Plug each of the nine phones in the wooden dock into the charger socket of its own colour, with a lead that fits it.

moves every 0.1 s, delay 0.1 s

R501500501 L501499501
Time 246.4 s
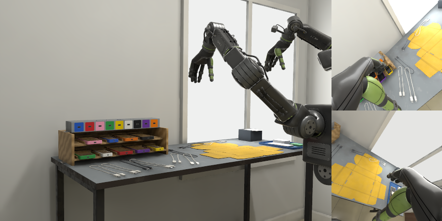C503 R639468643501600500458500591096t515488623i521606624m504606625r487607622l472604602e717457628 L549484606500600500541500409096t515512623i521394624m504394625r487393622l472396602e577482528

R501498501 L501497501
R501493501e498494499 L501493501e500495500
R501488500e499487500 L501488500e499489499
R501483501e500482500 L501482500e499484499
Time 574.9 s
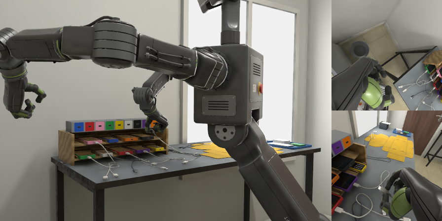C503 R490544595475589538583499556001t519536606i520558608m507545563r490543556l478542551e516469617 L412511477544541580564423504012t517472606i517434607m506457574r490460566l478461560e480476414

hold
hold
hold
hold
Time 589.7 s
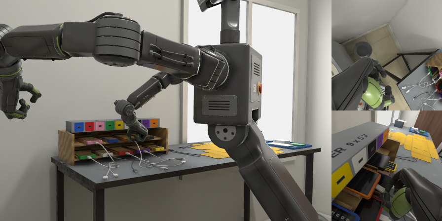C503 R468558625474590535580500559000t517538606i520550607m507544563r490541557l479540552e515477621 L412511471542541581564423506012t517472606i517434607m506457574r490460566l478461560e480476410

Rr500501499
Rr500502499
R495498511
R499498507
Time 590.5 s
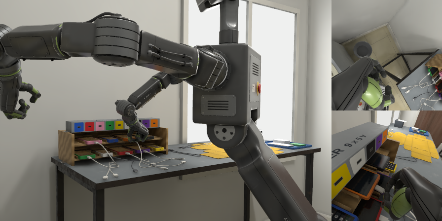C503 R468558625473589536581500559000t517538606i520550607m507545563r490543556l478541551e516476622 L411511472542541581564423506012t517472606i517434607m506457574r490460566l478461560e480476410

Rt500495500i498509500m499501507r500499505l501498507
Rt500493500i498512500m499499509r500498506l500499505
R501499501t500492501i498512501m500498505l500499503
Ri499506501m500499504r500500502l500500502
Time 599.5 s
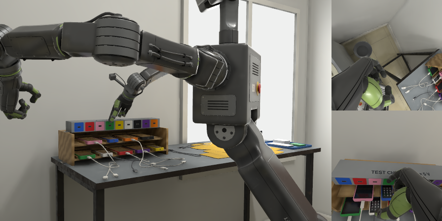C503 R439527612457589485466500594049t515503624i515591625m506543574r490540566l479539560e532458631 L412511472542541581564423506012t517472606i517434607m506457574r490460566l478461560e481476410

R468489502499471500500
R468491502500472500500
R469491501500474501500
R474492501499478501500
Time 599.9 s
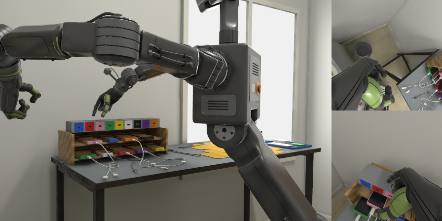C503 R427523612467590470433500574049t515503624i515591625m506543574r490540566l479539560e531460631 L412511472542541581564423506012t517472606i517434607m506457574r490460566l478461560e481476410

R478493501499482501500
R482495500500485501500
R487497500500487501500
R493498500500492500500
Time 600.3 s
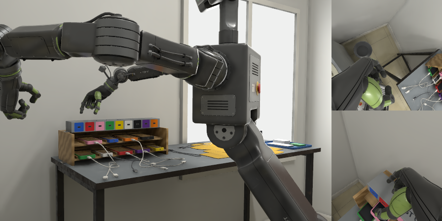C503 R415520611478589460413500549049t515503625i515591625m506543574r490540566l479539560e524470628 L411511471542541581564423506012t517472606i517434607m506457574r490460566l478461560e481476410

hold
hold
hold
hold
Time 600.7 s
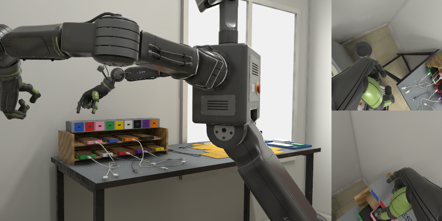C503 R414520611480589459411500545049t515503625i515591625m506543574r490540566l479539560e523471628 L411511471542541581564423506012t517472606i517434607m506457574r490460566l478461560e481476410

B498496499
B495489497
B492481494
B489473491
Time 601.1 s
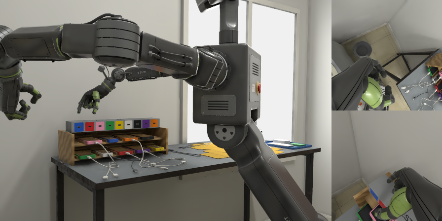C503 R416520612480589460411500545049t515503625i515591625m506543574r490540566l479539560e525471630 L412512473542541581564423505012t517472606i517434607m506457574r490460566l478461560e482476412

B486465489
B482458487
B480453485
B478448483
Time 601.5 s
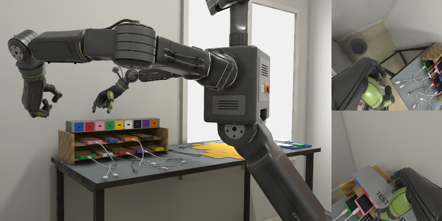C503 R431520629478589460412500548049t515503625i515591625m506543574r490540566l479539560e541471642 L423511489545541579564423503012t517472606i517434607m506457574r490460566l478461560e491476425

B476444482
B474440481
B473438481
B473437480
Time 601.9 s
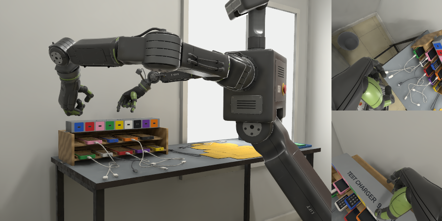C503 R458520653476589462415500553049t515503625i515591625m506543574r490540566l479539560e568471661 L442511515549541577564423500012t517472606i517434607m506457574r490460566l478461560e506476447

B473438480
B473439480
B474441481
B476444482
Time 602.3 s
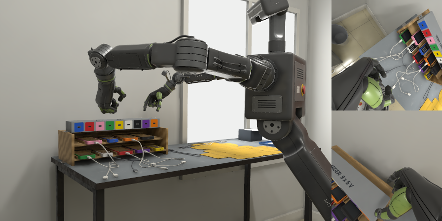C503 R489520680474589463419500558049t515503625i515591625m506543574r490540566l479539560e599471680 L465511542554541573564423496012t517472606i517434607m506457574r490460566l478461560e524476470

B478448484
B480453485
R500499499 B483460487
B486467489
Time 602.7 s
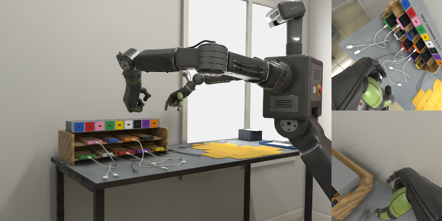C503 R517520700472589464422500562049t515503625i515591625m506543574r490540566l479539560e627471694 L486511564558541571564423493012t517472606i517434607m506457574r490460566l478461560e541476489

B489474492
B492481494
B495489497
hold
